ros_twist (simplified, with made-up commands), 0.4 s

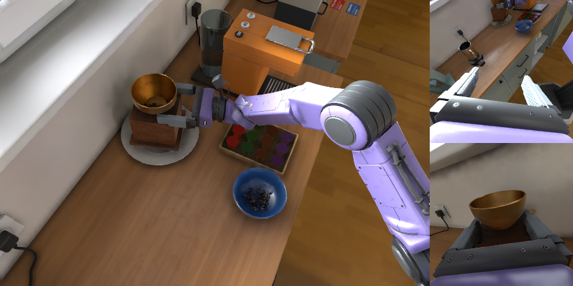R 421 -781 1039, 90 -44 -1, -44 -90 1, 92. L 411 57 1169, 10 -83 -55, -91 14 -39, 94. Camera 510 -269 1689, -22 -47 -85, -94 34 6

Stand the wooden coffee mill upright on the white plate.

right_twist: {linear: {x: 0.000, y: 0.000, z: -0.028}, angular: {x: 0.00, y: 0.00, z: 0.00}}
right_gripper: {position: 0.084}
left_twist: {linear: {x: 0.000, y: 0.000, z: 0.000}, angular: {x: 0.00, y: 0.00, z: 0.00}}
left_gripper: {position: 0.094}
